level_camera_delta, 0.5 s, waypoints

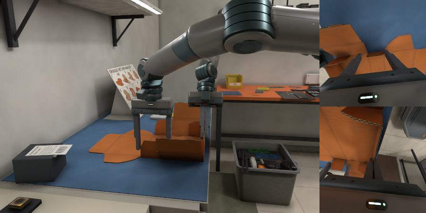R 156 316 878, -11 82 -57, 98 0 -19, 3. L -28 327 807, 0 100 0, -98 0 19, 91. Base. Camera 374, 0 23 97, 100 2 0

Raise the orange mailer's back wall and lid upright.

R496515497501500499498 L532474494499500499497 B500500500
